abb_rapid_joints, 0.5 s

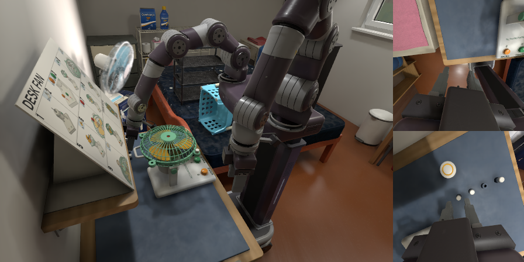R joints -4 52 37 62 -17 16 34, 560 -173 95, 24 -6 -97, -24 -97 0, 30. L joints 25 1 37 114 0 28 -43, 320 310 283, -1 0 -100, -31 -95 0, 45. Torso joints 806. Base. Camera 605 650 754, -34 -74 -58, -93 37 6
T_ROB_R: MoveAbsJ [-3.8,52.4,37.0,61.8,-16.7,15.7,33.6], vmax, fine, tool0;
T_ROB_R: g_MoveTo 29.6;
T_ROB_L: MoveAbsJ [25.2,1.1,37.3,113.8,0.0,28.1,-43.3], vmax, fine, tool0;
T_ROB_L: g_MoveTo 44.8;
Set_torso [806.0];
Set_base [0.0,0.0,0.0];

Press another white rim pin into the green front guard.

T_ROB_R: MoveAbsJ [-3.5,56.3,36.5,58.6,-17.6,14.9,34.1], vmax, fine, tool0;
T_ROB_L: MoveAbsJ [25.2,1.2,37.3,113.7,-0.1,28.2,-43.2], vmax, fine, tool0;
